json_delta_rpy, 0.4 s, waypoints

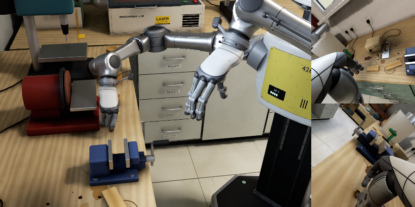R 606 -425 870, 14 -1 -99, 58 81 8, 6, tips 17 35 122, 19 67 124, 7 48 80, -11 43 72. L 599 -19 1171, 0 0 -100, -100 0 0, 104, tips 9 10 133, 25 -112 135, 6 -113 135, -11 -113 131. Camera 1200 404 1645, -59 -59 -55, -71 70 1

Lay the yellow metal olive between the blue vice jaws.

{"right": {"position": {"x": 0.7, "y": -0.4, "z": -18.8}, "rotation": {"roll": 0.3, "pitch": -0.2, "yaw": 0.0}, "grip": 0.15, "thumb": {"thumb_x": -1.0, "thumb_y": -6.2, "thumb_z": 0.0}, "index": {"index_x": -1.2, "index_y": 6.4, "index_z": 0.0}, "middle": {"middle_x": -0.1, "middle_y": 0.0, "middle_z": 0.1}, "ring": {"ring_x": 0.0, "ring_y": 0.0, "ring_z": 0.1}}, "left": {"position": {"x": -0.1, "y": -0.3, "z": 0.0}, "rotation": {"roll": -0.1, "pitch": -0.1, "yaw": 0.0}}}
